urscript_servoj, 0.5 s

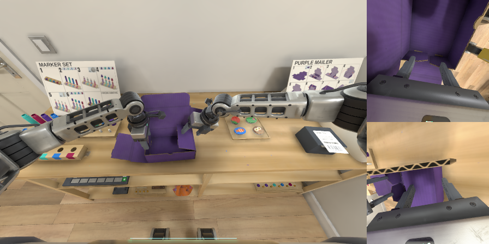R joints 80 34 -104 99 -100 44 -121, 451 -36 894, 14 44 -89, 17 -89 -42, 68. L joints 54 40 -70 103 63 -92 -28, 418 162 882, 1 0 -100, -100 -7 -1, 63. Torso joints 470. Base. Head 0 49. Camera 117 -1 1341, 66 0 -75, 0 -100 0
servoj([1.3917, 0.5907, -1.8232, 1.7267, -1.7385, 0.7713, -2.1187]) # right
rq_move(97) # right
servoj([0.9444, 0.6894, -1.2150, 1.7971, 1.0929, -1.6042, -0.4865]) # left
rq_move(110) # left
set_torso([0.470])
set_base([0.000, 0.000, 0.0000])
set_head([0.0007, 0.8476])

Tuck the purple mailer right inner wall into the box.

servoj([1.3892, 0.4026, -1.9162, 1.6044, -1.8915, 0.8685, -1.9233]) # right
rq_move(136) # right
servoj([0.9371, 0.6935, -1.2500, 1.7815, 1.0876, -1.5686, -0.4928]) # left
rq_move(105) # left
set_base([0.000, 0.000, -0.0001])
